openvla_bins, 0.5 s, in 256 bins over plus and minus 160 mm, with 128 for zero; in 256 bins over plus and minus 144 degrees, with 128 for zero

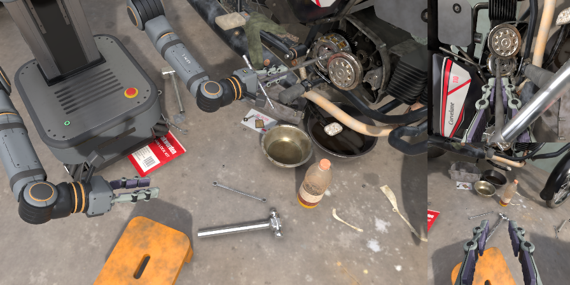R -157 105 792, 78 -4 62, 58 42 -70, 36. L 188 -198 960, 86 -34 37, 3 76 65, 9. Camera 1109, -2 -57 -82

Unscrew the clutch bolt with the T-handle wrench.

128 128 128 128 128 128 87 130 135 131 129 128 125 0
